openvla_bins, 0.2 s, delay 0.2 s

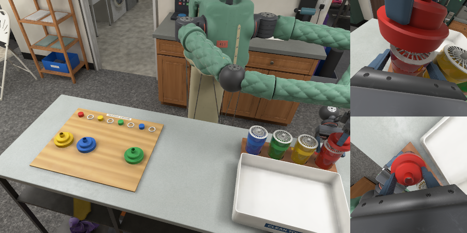R 713 92 1052, -1 74 67, -68 49 -55, 65. L 704 161 1124, -24 86 -44, -97 -18 18, 92. Base. Camera 987, 1 -74 -67

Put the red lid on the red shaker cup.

125 130 133 128 128 128 128 128 128 128 128 128 128 213 128 128 128
